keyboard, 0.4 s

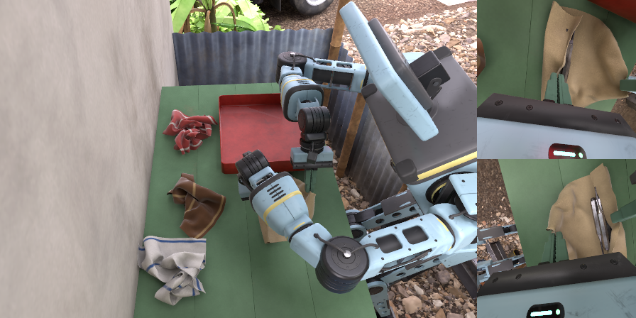R 208 897 717, 2 92 -39, -100 -1 -6, 2. L 77 929 691, 19 96 21, 98 -20 3, 2. Base. Camera 974, 0 73 68, 100 0 0

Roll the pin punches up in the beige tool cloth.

R> x2 L> d4 r14 s3 i4 q1 j6 x1
